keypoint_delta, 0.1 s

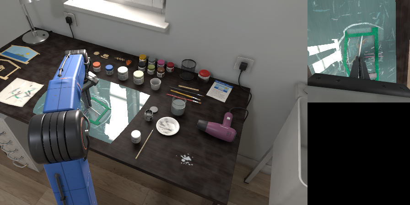R -300 868 795, 0 100 -1, -64 0 -77, 4. Camera 881, 2 73 69, 100 -3 0

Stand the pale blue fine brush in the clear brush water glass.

R502480499497500497503500504
